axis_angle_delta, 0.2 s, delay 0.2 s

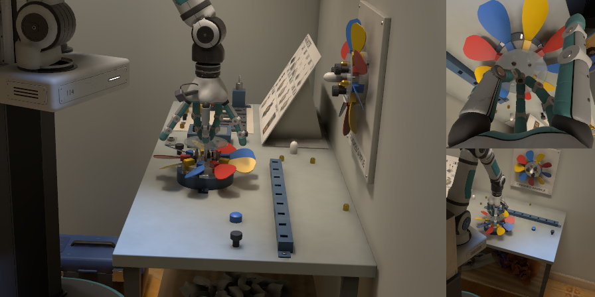R 453 99 114, 0 0 -100, -41 91 0, 13, tips 0 -14 146, 100 -33 140, 9 12 146, -9 12 146, -89 -29 145. Camera 1183 -1358 614, -40 86 -31, 90 43 3

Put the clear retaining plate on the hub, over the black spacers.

position: 0.0 -0.1 -0.2; rotation: 0.38 0.16 0.91 1.6; gripper: 0.0; thumb: 0.0 1.2 -0.7; index: 0.1 0.0 0.0; middle: -0.7 -1.0 -0.7; ring: 0.6 -0.8 -0.5; little: -0.1 0.0 0.0
